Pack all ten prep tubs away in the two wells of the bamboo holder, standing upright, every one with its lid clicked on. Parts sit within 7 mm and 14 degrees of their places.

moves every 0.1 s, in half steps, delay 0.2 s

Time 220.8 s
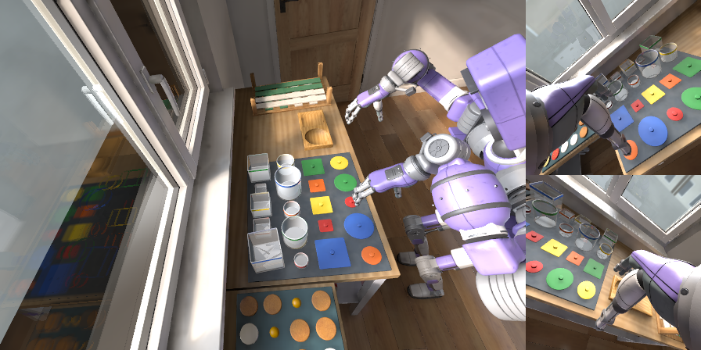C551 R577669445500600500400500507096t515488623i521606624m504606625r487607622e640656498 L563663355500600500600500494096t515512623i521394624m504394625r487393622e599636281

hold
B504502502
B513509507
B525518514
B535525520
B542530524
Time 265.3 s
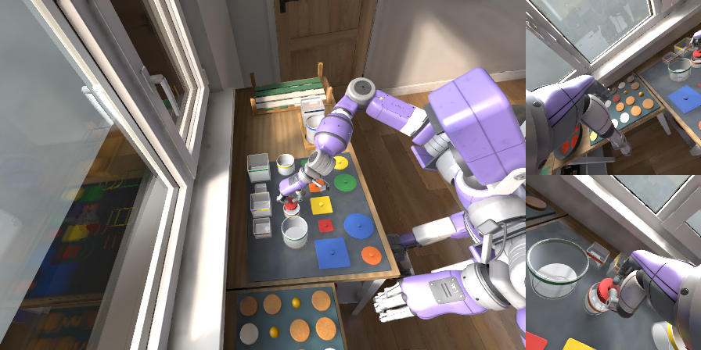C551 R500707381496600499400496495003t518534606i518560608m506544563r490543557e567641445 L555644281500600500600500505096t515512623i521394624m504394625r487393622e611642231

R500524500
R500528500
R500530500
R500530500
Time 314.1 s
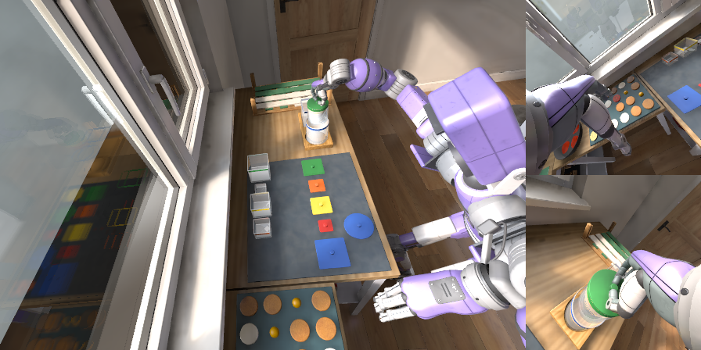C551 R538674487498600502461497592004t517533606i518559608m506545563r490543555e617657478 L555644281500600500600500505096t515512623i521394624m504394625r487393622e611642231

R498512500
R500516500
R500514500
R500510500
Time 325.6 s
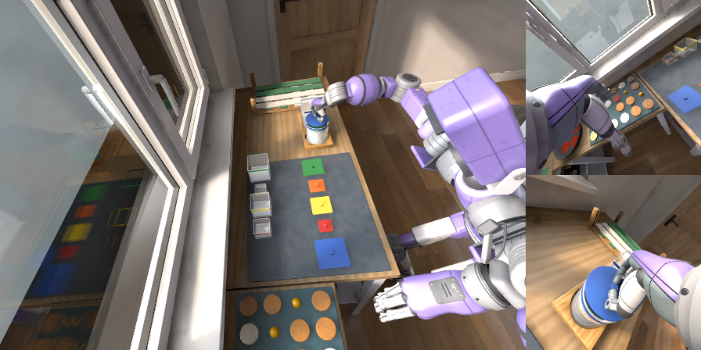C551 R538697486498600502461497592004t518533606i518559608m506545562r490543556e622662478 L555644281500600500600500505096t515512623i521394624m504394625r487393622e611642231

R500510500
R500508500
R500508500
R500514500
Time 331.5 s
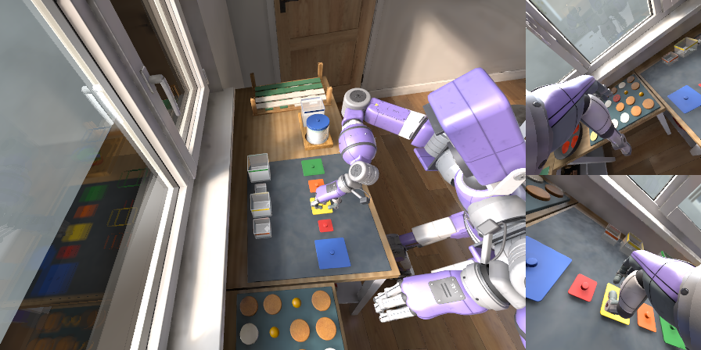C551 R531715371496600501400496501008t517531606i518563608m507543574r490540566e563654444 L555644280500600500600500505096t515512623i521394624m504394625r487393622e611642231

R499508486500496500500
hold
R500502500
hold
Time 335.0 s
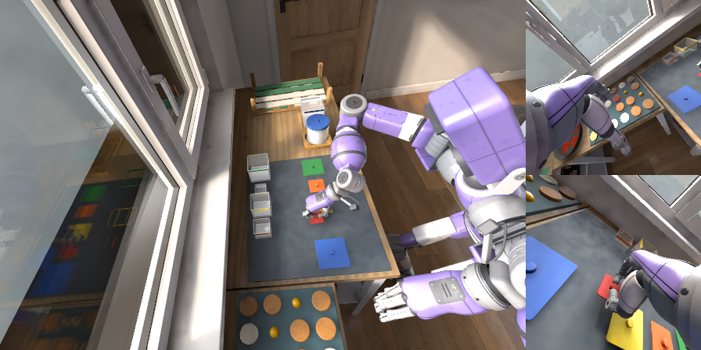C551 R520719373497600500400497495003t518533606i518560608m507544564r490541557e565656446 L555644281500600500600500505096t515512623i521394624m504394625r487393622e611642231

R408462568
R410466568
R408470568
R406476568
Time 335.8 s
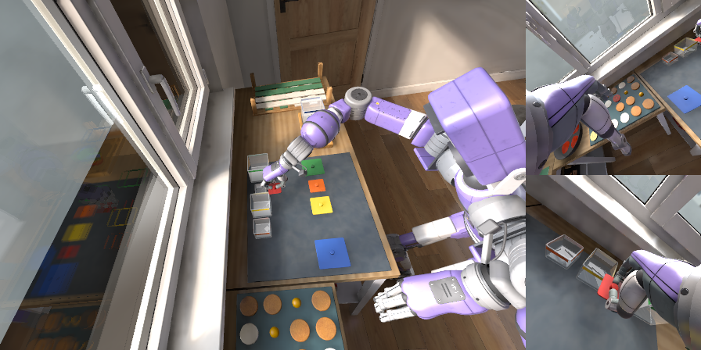C551 R482706401497600500400497495004t518533606i518560608m507545563r490544555e567653449 L555644281500600500600500505096t515512623i521394624m504394625r487393622e611642231

R458534531
R474528518
R488518510
R495510503
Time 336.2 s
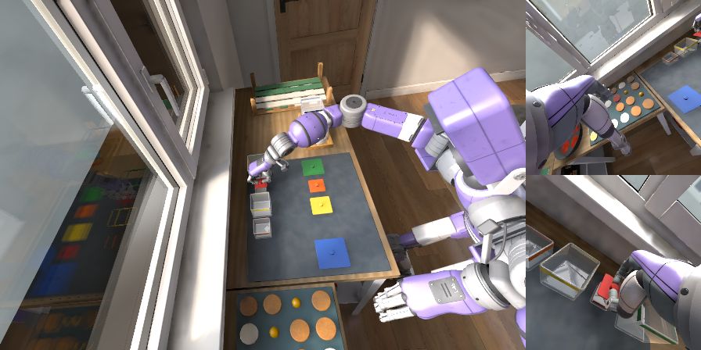C551 R468712411497600500400497495004t518533606i518560608m507545563r490544555e562658443 L555644281500600500600500505096t515512623i521394624m504394625r487393622e611642231

hold
hold
hold
R502508498
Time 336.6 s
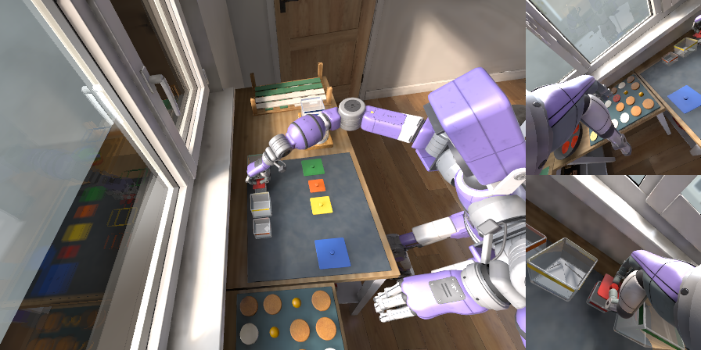C551 R467714412497600500400497495004t518533606i518560608m507545563r490544555e562658443 L555644281500600500600500505096t515512623i521394624m504394625r487393622e611642231

R502516498500502502500e502500502
R504522499e500500502
R502520500
R502520500
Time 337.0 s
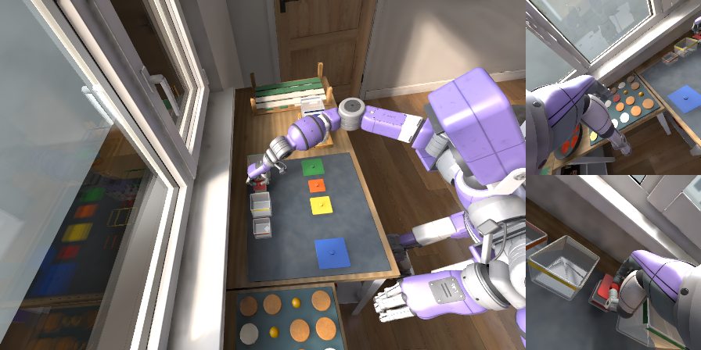C551 R468716411496600500400496496004t518533606i518560608m507545563r490544555e562659443 L555644281500600500600500505096t515512623i521394624m504394625r487393622e611642231

R500518500
R500514500
R500508500
R500508500
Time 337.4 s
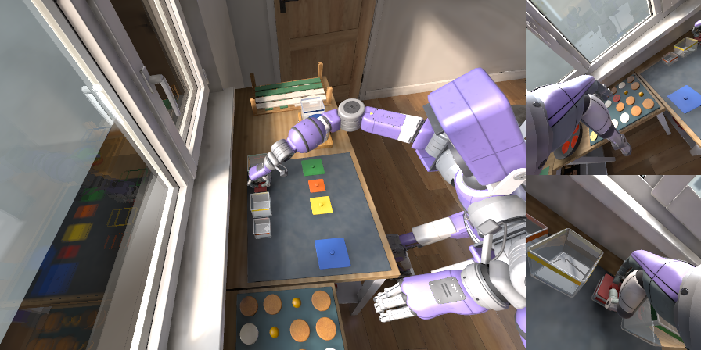C551 R468720412496600500400496496004t518533606i518560608m507545563r490544555e562660443 L555644281500600500600500505096t515512623i521394624m504394625r487393622e611642231

R500508500
R500512500
R500520500
R500528500
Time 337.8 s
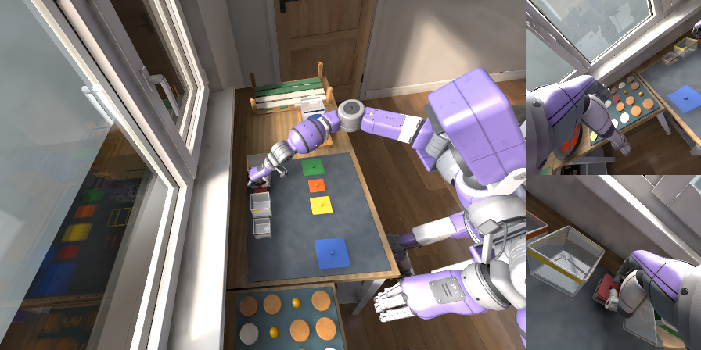C551 R468721412495600500400495496004t518533606i518560608m507545563r490544555e562661443 L555644281500600500600500505096t515512623i521394624m504394625r487393622e611642231

R500534500
R500538500
R502538502503500496500
R500538502
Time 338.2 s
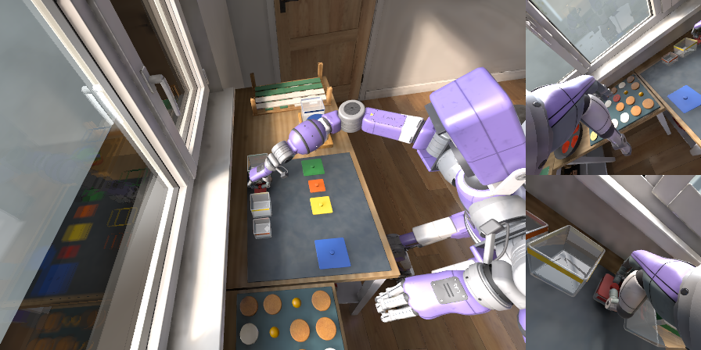C551 R468722411494600499400494496004t517534605i518560607m507545563r490544555e562661443 L555644280500600500600500505096t515512623i521394624m504394625r487393622e611642231

hold
hold
R502526502t500502499i500496499
R502514502t500500501i500499500
R500504502t500499500i500501500
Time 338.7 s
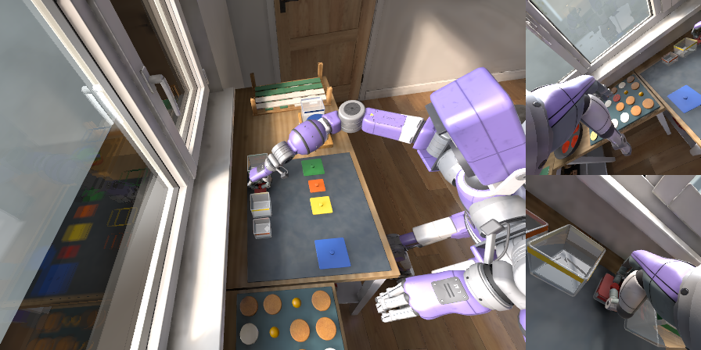C551 R468722411494600500400494496004t517534604i518560607m507545563r490544555e562661442 L556644280500600500600500505096t515512623i521394624m504394625r487393622e611642231

R500494502t500498500
R500492502i500501500
R498490502498500500500
hold
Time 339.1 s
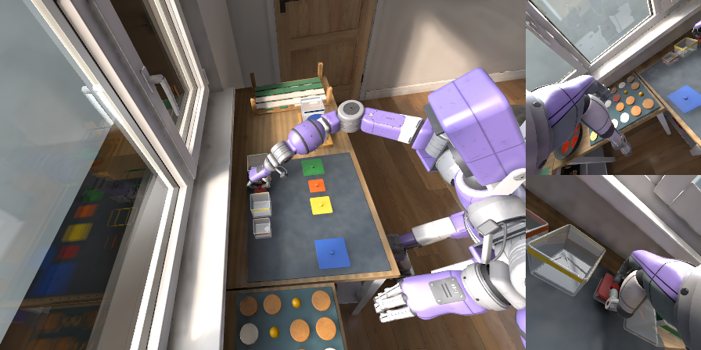C551 R468721412496600501400496496006t517532605i518562607m507545563r490544555e562661443 L555644280500600500600500505096t515512623i521394624m504394625r487393622e611642231

Rt500499501i500501501m500499505r500498504
Rm500500506r500499505
Ri499502501m500500506r500499505
Rt500502501i500498500m500500507r500498507
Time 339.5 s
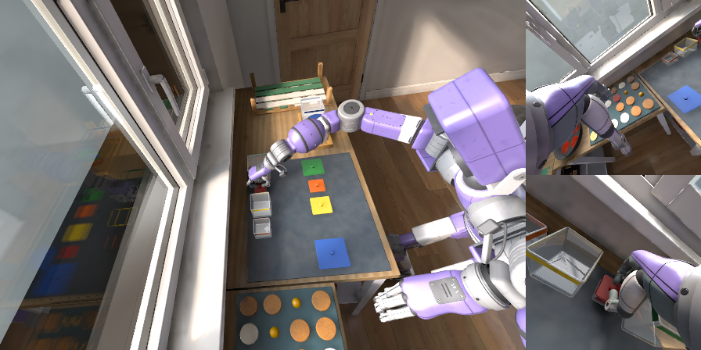C551 R468720412496600500400496496006t517532605i518562607m507544564r490543556e562660443 L555644281500600500600500505096t515512623i521394624m504394625r487393622e611642231

Rt500504501i500495500r500498506
hold
Ri500495500
Rt500500499i500499499
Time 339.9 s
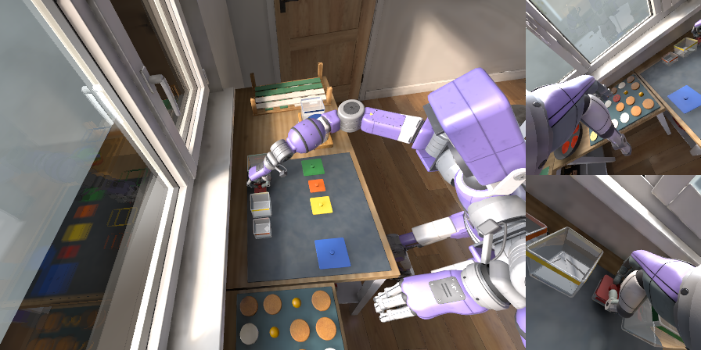C551 R468720412496600500400496496004t517533606i518560608m507544573r490540565e562660443 L555644281500600500600500505096t515512623i521394624m504394625r487393622e611642231

Rt501502498i501497498m500500498r500500498
Rt501503498m500500497r500500497
R500498500t501504498i501496498m500500497r500500497
R500494500t500504499m500500497r500500497
R500488500m500500497r500500497
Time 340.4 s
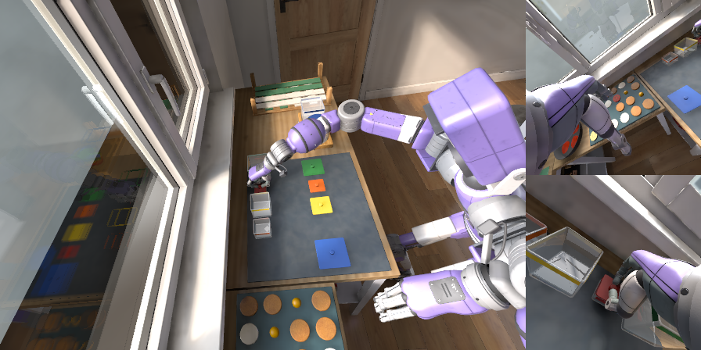C551 R468720412496600500400496496003t518533606i519559608m507544571r490540563e562660443 L555644281500600500600500505096t515512623i521394624m504394625r487393622e611642231

R500480500t500505498m500500497
R500476500t500504499i500497499m500500497r500501498
R500478500t500503499
R500482500
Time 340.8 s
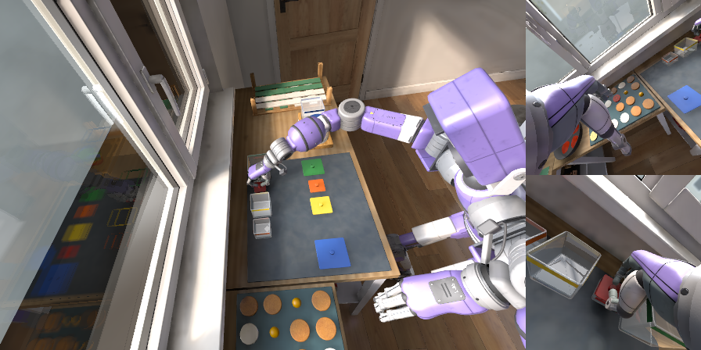C551 R468716412496600500400496496003t517534606i518559608m507544567r490541560e562659443 L555644281500600500600500505096t515512623i521394624m504394625r487393622e611642231

R500486500
hold
hold
hold
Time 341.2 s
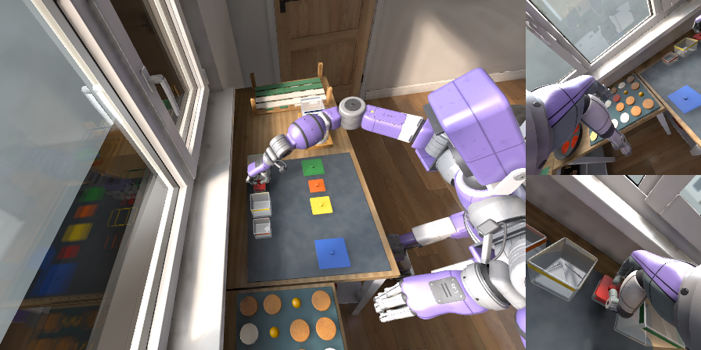C551 R468714412496600500400496496003t517534607i518559608m507544566r490541560e562658443 L555644281500600500600500505096t515512623i521394624m504394625r487393622e611642231

R500496500
R500490498
R499476496
R500462490
R501446476
R503440462
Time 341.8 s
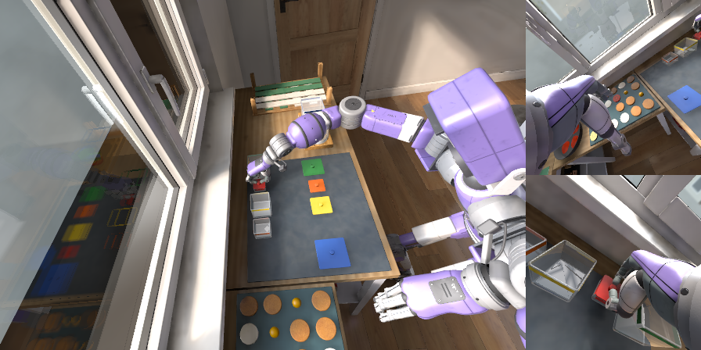C551 R468710411496600500400496496003t517534607i518559608m507544566r490541560e562656443 L555644281500600500600500505096t515512623i521394624m504394625r487393622e611642231

R505442442
R504454423500498500500
R503470407
R506486395500496500500e474480446
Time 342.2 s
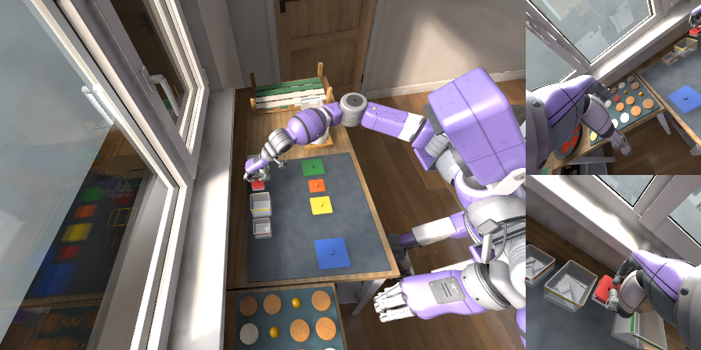C551 R468698402496600499400496496003t517534607i518559608m507544566r490541560e560650438 L555644281500600500600500505096t515512623i521394624m504394625r487393622e611642231

R506500391
R506512391
R506526405500498500500m500500501
R504530423
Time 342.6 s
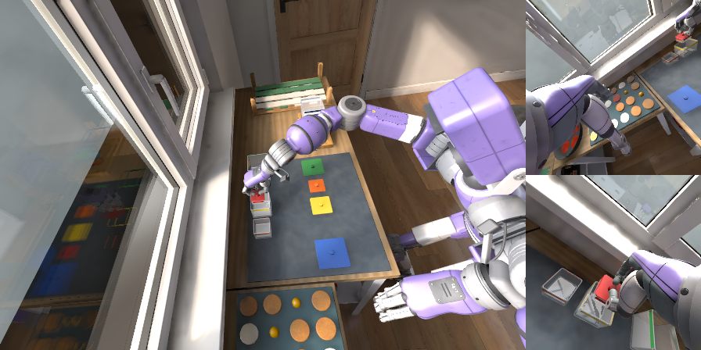C551 R469696380496600500400496494003t517534607i518559608m507544566r490541560e555648426 L555644281500600500600500505096t515512623i521394624m504394625r487393622e611642231

R503532443500498500500
R500528465
R501520482
R501510494
